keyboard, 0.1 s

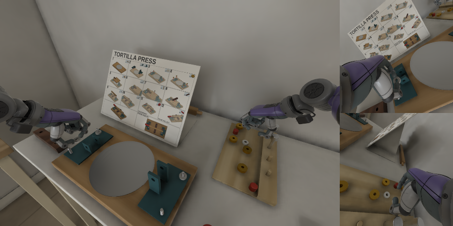R 303 388 407, 0 100 0, -66 0 75, 15, tips 17 26 106, 17 68 108, 6 43 74, -10 40 66. L -288 353 335, 0 100 -1, -46 0 -89, 7, tips 18 -31 107, 18 -62 108, 6 -44 64, -10 -42 58. Base. Camera 445, 0 59 81, 100 0 0

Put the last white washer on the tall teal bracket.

L> a13 f5 x7
